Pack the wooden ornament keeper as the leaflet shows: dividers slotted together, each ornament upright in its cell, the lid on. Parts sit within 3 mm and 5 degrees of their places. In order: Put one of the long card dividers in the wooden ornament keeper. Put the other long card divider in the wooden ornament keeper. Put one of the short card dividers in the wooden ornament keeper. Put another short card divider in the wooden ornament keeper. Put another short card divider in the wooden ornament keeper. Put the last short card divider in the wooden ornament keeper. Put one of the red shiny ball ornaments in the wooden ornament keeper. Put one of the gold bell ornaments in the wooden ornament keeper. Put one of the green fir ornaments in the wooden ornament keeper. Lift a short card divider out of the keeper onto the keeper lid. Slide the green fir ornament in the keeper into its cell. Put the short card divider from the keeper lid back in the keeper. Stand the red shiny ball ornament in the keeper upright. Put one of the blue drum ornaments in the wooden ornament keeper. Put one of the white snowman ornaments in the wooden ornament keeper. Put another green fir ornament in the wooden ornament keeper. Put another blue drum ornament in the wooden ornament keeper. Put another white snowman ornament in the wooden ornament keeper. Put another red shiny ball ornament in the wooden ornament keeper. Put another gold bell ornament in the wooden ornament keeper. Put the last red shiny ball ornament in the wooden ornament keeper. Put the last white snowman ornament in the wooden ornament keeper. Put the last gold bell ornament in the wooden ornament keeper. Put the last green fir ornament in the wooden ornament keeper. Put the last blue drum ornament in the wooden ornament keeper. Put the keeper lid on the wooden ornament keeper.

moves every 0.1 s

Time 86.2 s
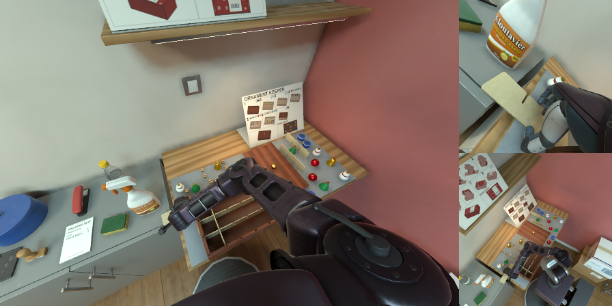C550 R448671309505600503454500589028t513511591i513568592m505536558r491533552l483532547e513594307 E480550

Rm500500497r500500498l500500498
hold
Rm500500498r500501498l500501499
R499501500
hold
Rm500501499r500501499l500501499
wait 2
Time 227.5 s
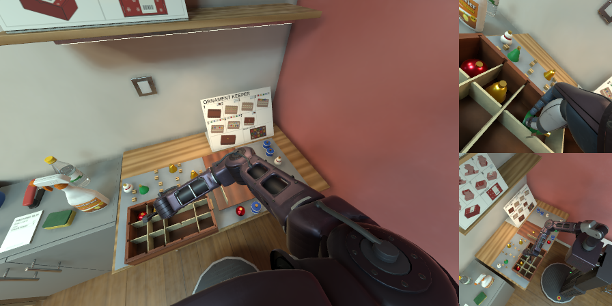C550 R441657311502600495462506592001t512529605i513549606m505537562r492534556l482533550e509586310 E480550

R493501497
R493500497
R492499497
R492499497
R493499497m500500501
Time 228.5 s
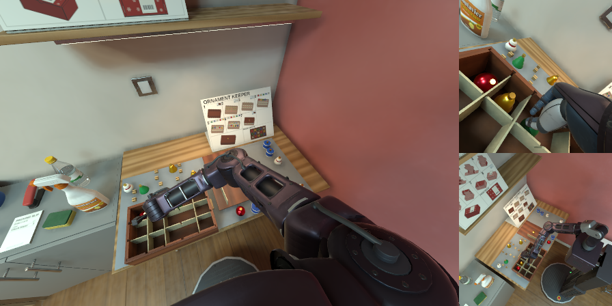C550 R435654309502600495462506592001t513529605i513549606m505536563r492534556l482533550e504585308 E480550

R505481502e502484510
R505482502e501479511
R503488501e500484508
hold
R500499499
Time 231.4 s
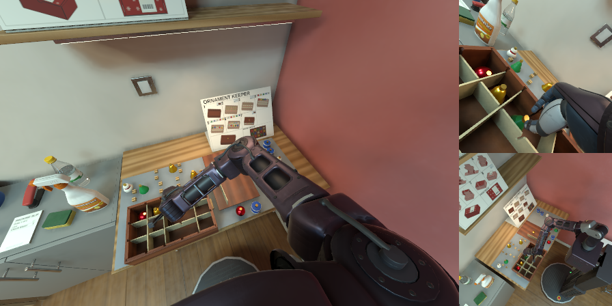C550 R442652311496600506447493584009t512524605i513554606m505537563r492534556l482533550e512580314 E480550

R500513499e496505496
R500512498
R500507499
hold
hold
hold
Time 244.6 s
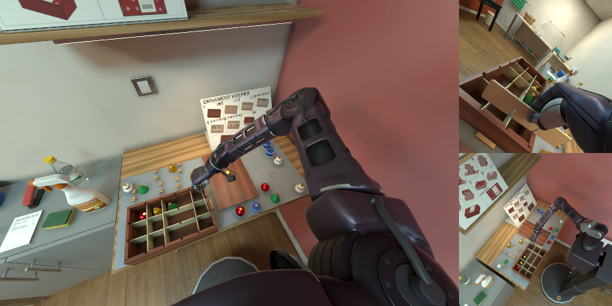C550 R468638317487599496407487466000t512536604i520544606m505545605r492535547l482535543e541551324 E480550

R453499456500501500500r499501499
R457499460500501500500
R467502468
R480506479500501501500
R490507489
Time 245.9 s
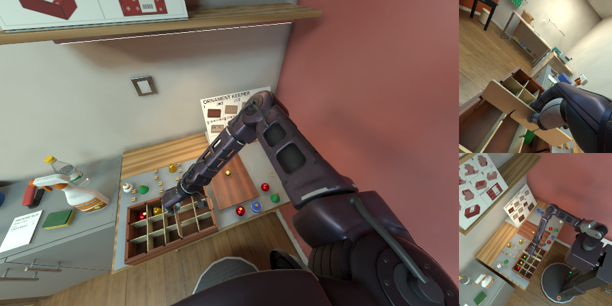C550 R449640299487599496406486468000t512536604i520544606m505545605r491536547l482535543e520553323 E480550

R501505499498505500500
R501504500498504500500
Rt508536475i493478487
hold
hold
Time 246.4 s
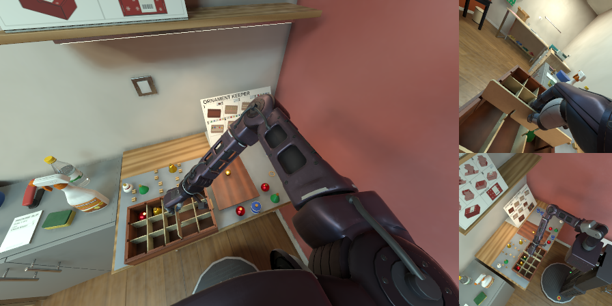C550 R449642299486599494405485473000t513535604i520544605m505545605r491536547l482535543e522555323 E480550

hold
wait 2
R499503498501500501500
R498505498
R498507498
R499507498
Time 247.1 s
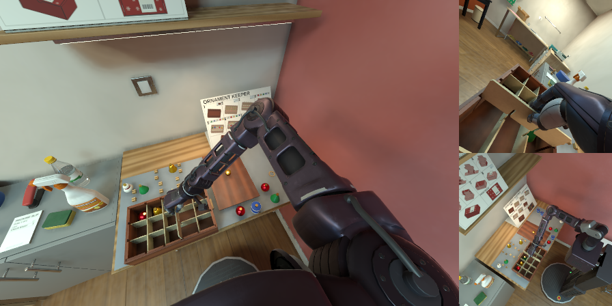C550 R449643299486599495405485473000t513535604i520544605m505545605r491536547l482535543e522557323 E480550

R500507498
R500507499
R499508499
R499508499
R499507499
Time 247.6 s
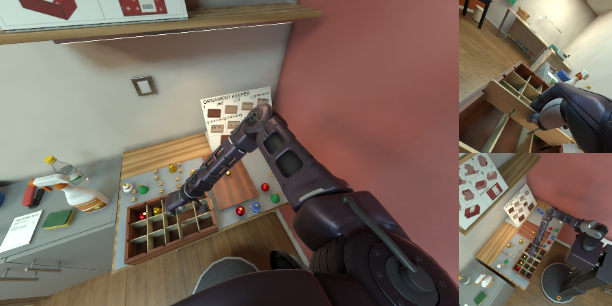C550 R449647299486599495405485472000t513535604i520544605m505545605r491536547l482535543e522561322 E480550

R500506499
hold
R499501499
R499500499
hold
hold
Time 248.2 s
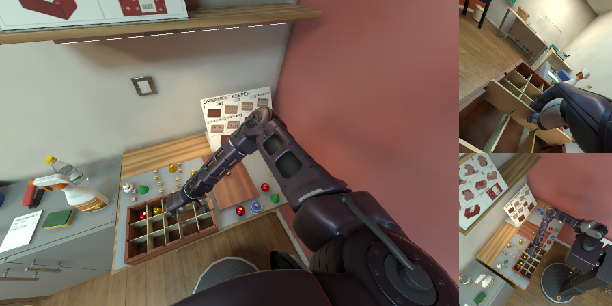C550 R449649299486599495405485472000t513535604i520544605m505545605r491536547l482535543e522563322 E480550

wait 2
R499505499
R500511499
R500516499
R499517499
R499515499
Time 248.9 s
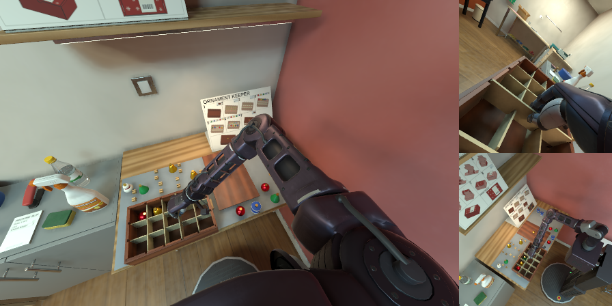C550 R449654299486599495405485473000t513535604i520544605m505545605r491536547l482535543e522568321 E480550

R500511499
R500508499
R499505499t508537476i493477487m498481487
R499503499
hold
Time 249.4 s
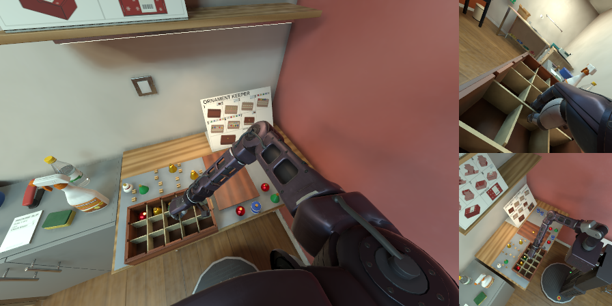C550 R449659299486599495405485472000t513535604i520544606m506545605r491536547l482535543e522572320 E480550

hold
Rt504521490i497488494m499490494
Rt500501500i501500500m500499500
Rt500498500i499502500m500502500
Rt499497500i498504500m499504500
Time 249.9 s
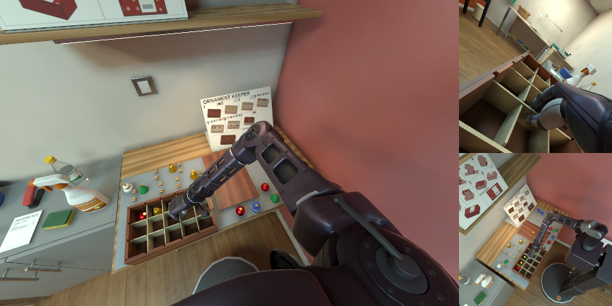C550 R449659299486599495405485473001t513532605i521545606m507547605r491536547l482535543e522572320 E480550

Rt499492500i499510500m499509500r500500501l500500501
Rt499492499i499510499m499508500r501497503l500499503
Rt500495500i499505500m499504500r500498505
Rm499500500r500499503l501499504
Rm500499500r500500502
Rr500500502l501499503
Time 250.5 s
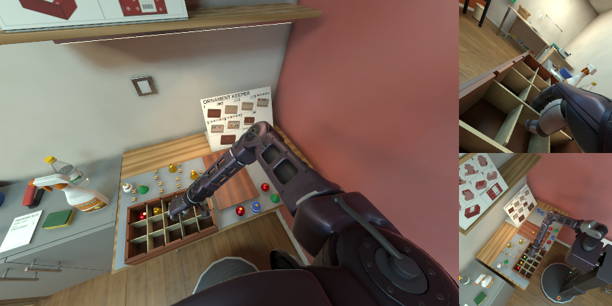C550 R449659299486599495405485472016t513525605i520553606m505553605r492534552l482533548e522572320 E480550

Rl500499502
Rr500500502
Rr500500502l500500501
R499498499
R500492499
R500483499r500500501
R500472499
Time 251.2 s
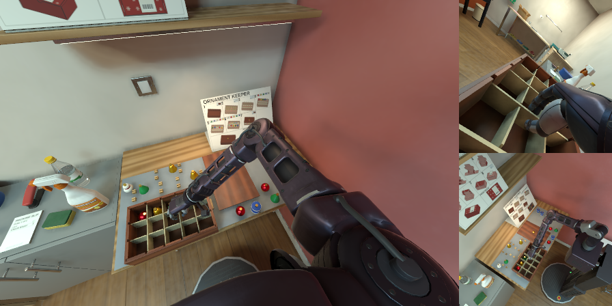C550 R449656299485599495405485473016t513525605i520553606m506553605r492533555l482533550e522569321 E480550

R499464499
R499468499
R499477499
R500488499
hold
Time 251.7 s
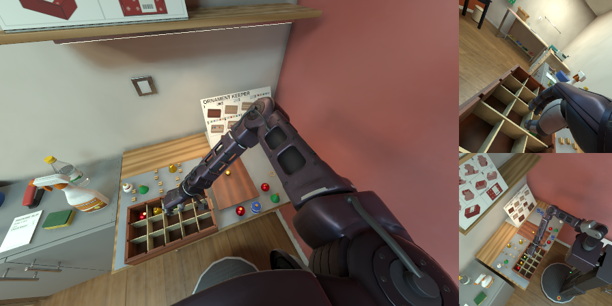C550 R449642299485599495405485472016t513525605i520553606m506553605r492533555l482533550e522556323 E480550

hold
hold
Ri500502500m500499500
Rt499492502i499510502m499494497
Rt500479502i498523502m499485481
Rt500470499i495529499m499484466
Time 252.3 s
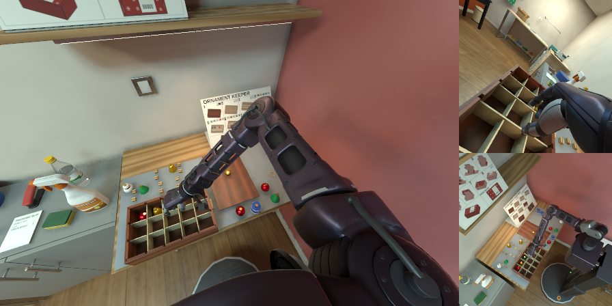C550 R449642299486599495405485472027t512516607i519565608m504545598r492533555l482533550e522556323 E480550

Rt501473497i496524496m501493467
Ri495513496m501498481
Rt500493498m500499493
Rm500500495
hold
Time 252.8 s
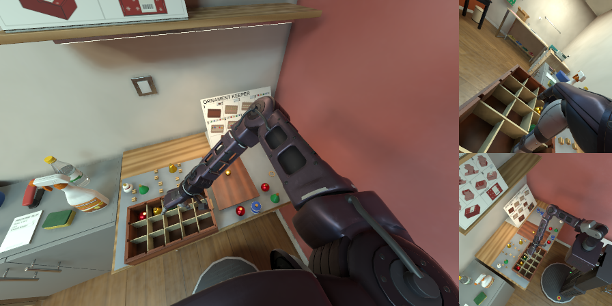C550 R449642299486599495405485472060t513490603i513587605m505536563r492533555l482533550e522556323 E480550

R498500499500501500500t500507501i500496501
R492500499501506500500t500516501i500488501
R484500499501513500500i500488500
R474499499501521501500t500511500
R466499499500527502500t500513500i500492499e479514493
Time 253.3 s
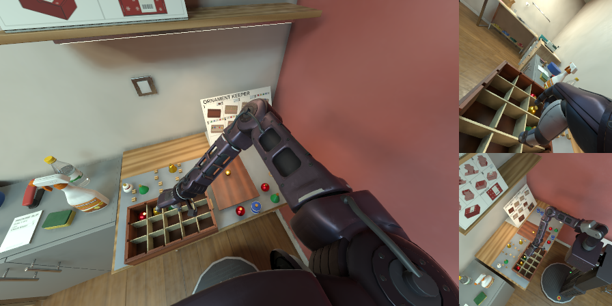C550 R443642299485599498402485488037t513506604i513573605m505537562r492533555l482533550e518557322 E480550

R463499498501530502500t500514500i500488500e481525491
R462500499501531501500t500512500i500488500e482535488
R463500499501531500500t500509500i500488500e483543484
R464500499501530501500t500509500i500489500e478542479
R463500499501530501500t501507498i501491498r500500499e472539473
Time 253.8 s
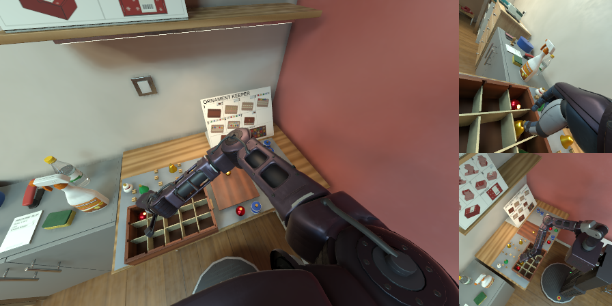C550 R423643300485599508412483543009t513524605i513554605m505537562r492533555l482533550e508573315 E480550

R463500499502530501500t500502500i500497500r500501500e470539467
R468502499502528501500t501508497i501490497r500500499e472540463
R475505499501523501500t502522492i503478491m500500498r500500498l500500498e478536463
R484510500501515501500t500501500i500499500m500500501r500500501l501500500e487529470
R492513500t501509497i501493497m500500499r500500499l500500499e495522478
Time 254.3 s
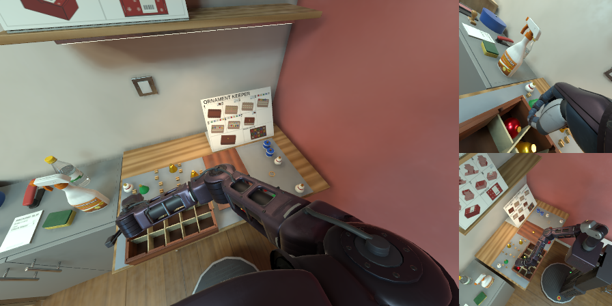C550 R411645300488598513433482572000t513534602i516543602m505537561r492534554l482533549e496591299 E480550

R497511500t499493503i498509503m500500501r500500501l500500501e500513488
hold
hold
Ri499503501
hold
Ri499500500
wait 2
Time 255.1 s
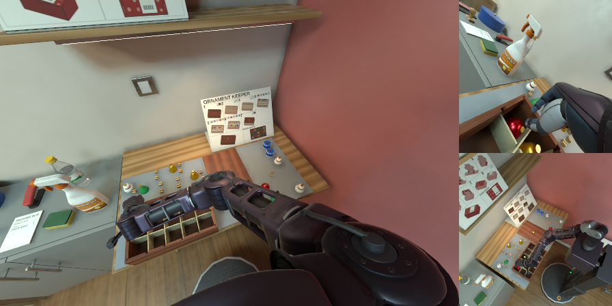C550 R410648300488598514434481573005t512527605i513552606m505537562r492534555l482533550e496594296 E480550

R500507499e502508495
R500515499e504515489
R500519499e504518485
R501517499e504516486
R501513499e503511490
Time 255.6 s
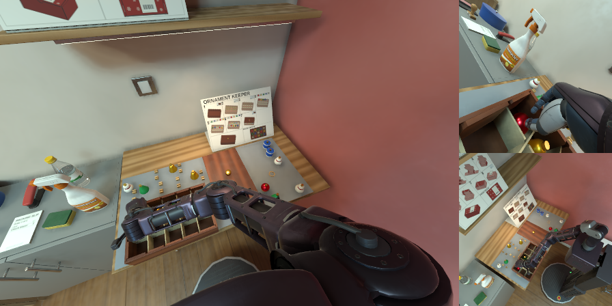C550 R411654300488598514434481573005t512527605i513552605m505537562r492534555l482533550e497600291 E480550

R500509499
R498505499
R497502498
R496502499
R494502499
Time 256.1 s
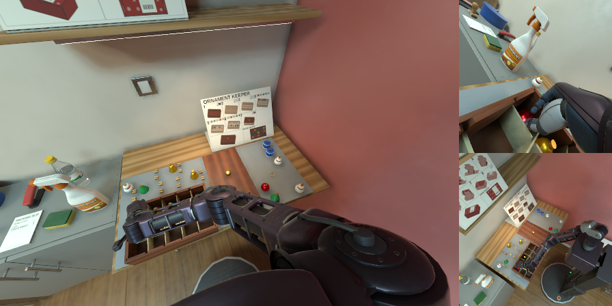C550 R409656300488598514434481573005t512527605i513552605m505537562r492534555l482533550e496601289 E480550

R494502499
R494502499t501499499
R494502499
R494502499
R496501499
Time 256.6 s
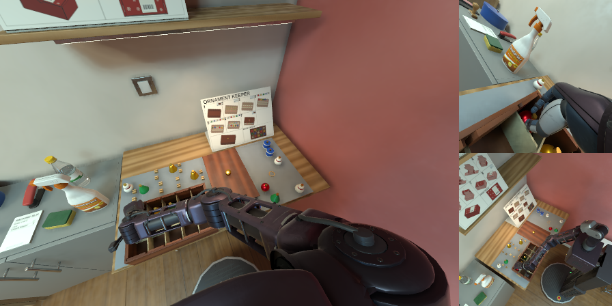C550 R407657299488598514434481573006t513526604i513552606m505537562r492534555l482533550e493601287 E480550

hold
Rt500502500i500496499
Rt500507499i501492498m500500498r500500499l500500499
Rm500500497r500500498l501500498
Rt500500501i500503501m500500501r500500501l501500500
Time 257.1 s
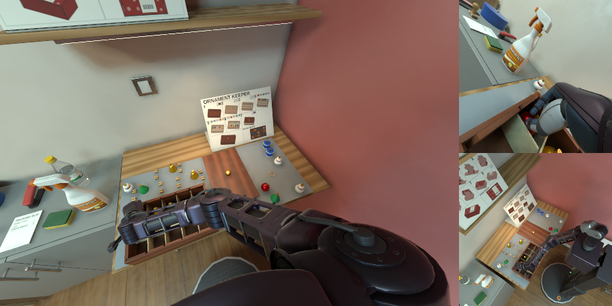C550 R406657299488598514434481573001t513529604i514547605m505537560r492534554l482533549e493601286 E480550

Rt500498501i499505501m500500502l500500501
Rt500497501i499506501
R500500500i499504500
R500498499i500501500
Ri500499500
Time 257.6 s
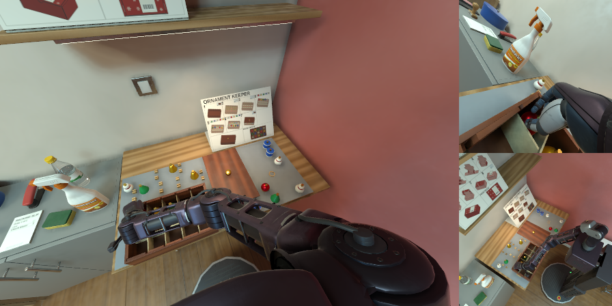C550 R406657299488598514434481573006t513527605i513553605m505537562r492533556l482533550e493601286 E480550

R500495500
R500490500
R500485500
R500483499
R500484499
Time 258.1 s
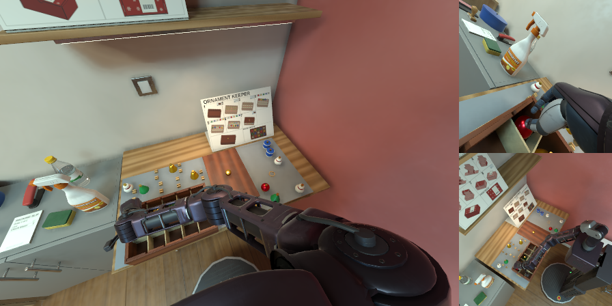C550 R406651299488598514434481573005t513527605i513552605m505537562r492534556l482533550e493599288 E480550

R500491499
R500497500
hold
hold
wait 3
R501495500498497499500t500497500i500503500
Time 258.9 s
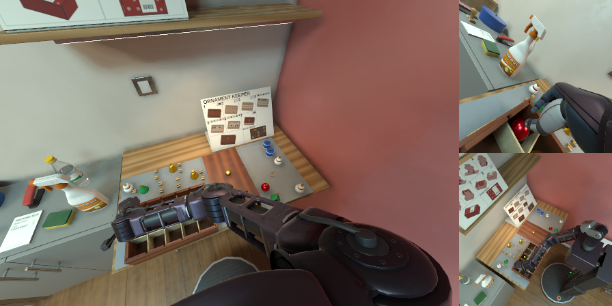C550 R406649299488598514434481573005t513527605i513552605m505537562r492534556l482533550e493599289 E480550

R502492500496494497500
R504493502495490494500
R504497502494489493500e503488514
R503499502495492495500
hold
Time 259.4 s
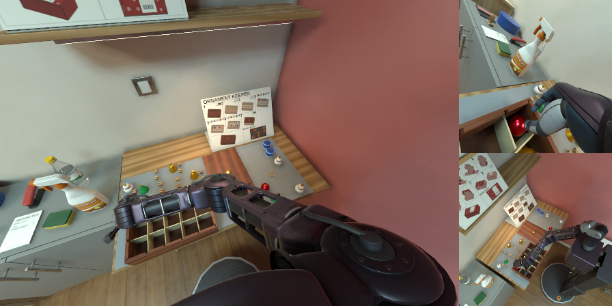C550 R408647300494600505423492564010t512524605i513554605m505537562r492534556l482533550e495595295 E480550

hold
hold
hold
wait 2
R500500501502492503500t500505499i500496499r500500499
R500501503504483506500t501512497i501490497m500500498r500500498l500500499
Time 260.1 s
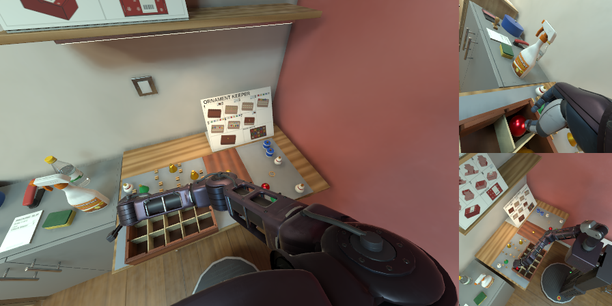C550 R408647300492600506419490558006t513526604i513552605m505537562r492534555l482533550e496595296 E480550

R501501505505479508500t500506499i500496499m500499500r500500499l501500500
R501501505504481507500t501510497i501492497m500500498r500501499l500500499
R501501503503488505500t500495501i499505501m500500501r500500501l500500501
R500500501i499505502
hold
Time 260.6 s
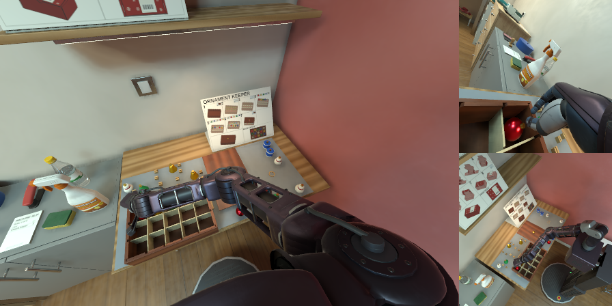C550 R408647302482598508410480538003t513529604i513551605m505537562r492534555l482533550e502595300 E480550

hold
hold
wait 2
R500507499
R500514499499499499500
R500518500
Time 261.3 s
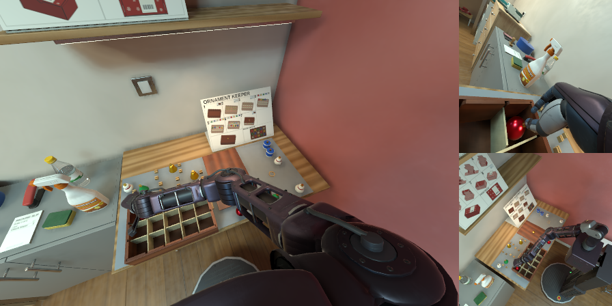C550 R408649302482598508410480538005t513527604i513552605m505537562r492534555l482533550e502596299 E480550

R500517500500498500500e500509491
R501513499e501509492
R501509499e500506494
R500505498e499503496
R499504498e499502497
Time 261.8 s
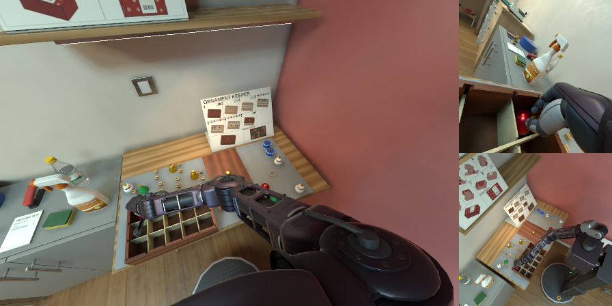C550 R408656302482598507409481536005t513527604i513552605m505537562r492534555l482533550e502599296 E480550

R499502496
R500502495
R500501494t499499501
R499501494
R499501494
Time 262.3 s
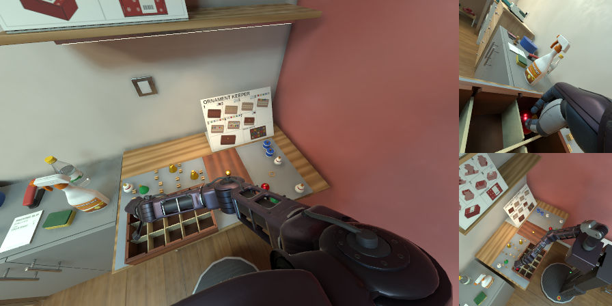C550 R408657300482598507409481536005t512527604i513552605m505537562r492534555l482533550e502600295 E480550

R499501494
hold
hold
Rt501501500
hold
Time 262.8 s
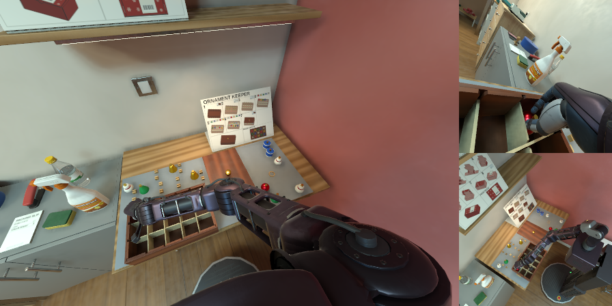C550 R408657298482598507409481536006t512526605i513552605m505537562r492534555l482533550e501600294 E480550

hold
hold
R500499499
R500498499
R500497500
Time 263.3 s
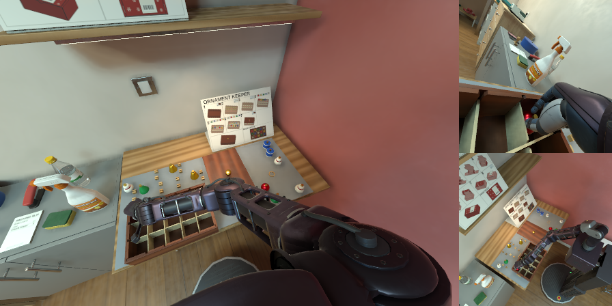C550 R408657298482598507409481536005t513527605i513552605m505537562r492534555l482533550e502600295 E480550

R500491500
R500485499
R499482499
R500484499
R500490499
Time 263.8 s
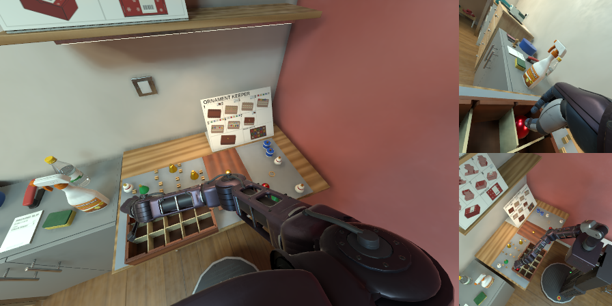C550 R408650298482598507409481537005t513527605i513552605m505537562r492534555l482533550e502598297 E480550

R500496499
hold
hold
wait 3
R499496500499504498500
R499494501498509497500
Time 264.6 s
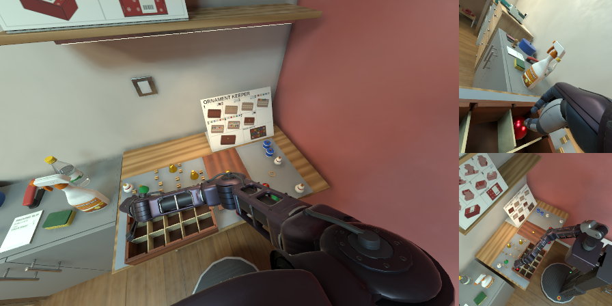C550 R408649298483598507409481537005t513527605i513552605m505537562r492534555l482533550e502598297 E480550

R499494502497516495500
R499498503497522494500
R498499503497523494500
R499500502497519495500e483497489
R500500501498511497500
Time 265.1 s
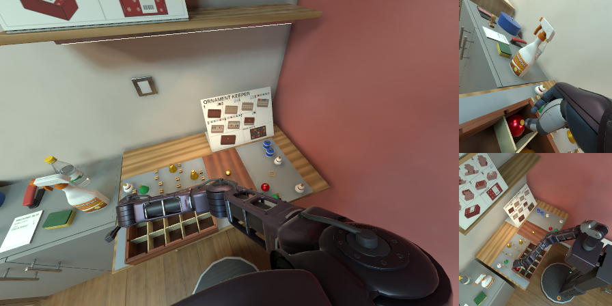C550 R407648300494600505425492566005t513527605i513552605m505537562r492534555l482533550e495598292 E480550

hold
hold
hold
hold
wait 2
R500507499501497500500
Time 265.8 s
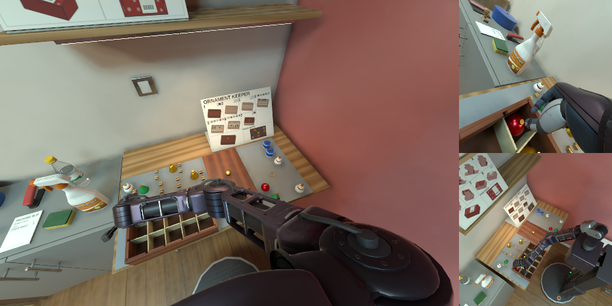C550 R408648300495600504427493568005t513527605i513552605m505537562r492534555l482533550e494597292 E480550

R500514499501493500500
R500519499500491500500
R500518500500492500500
R500513500500495500500
R500508499
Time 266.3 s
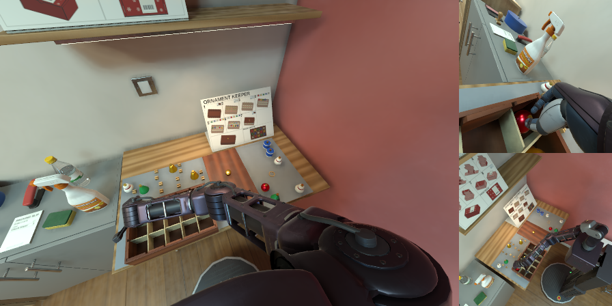C550 R407655300495600504420493560005t513527605i513552605m505537562r492534555l482533550e495599290 E480550

R499505499
R498503499
hold
hold
R500501500
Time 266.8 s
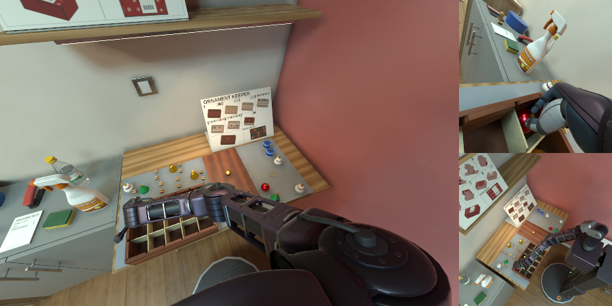C550 R407657300495600504420493559005t513527605i513552605m505537562r492534555l482533550e494599290 E480550

Rt499499499
hold
hold
hold
hold
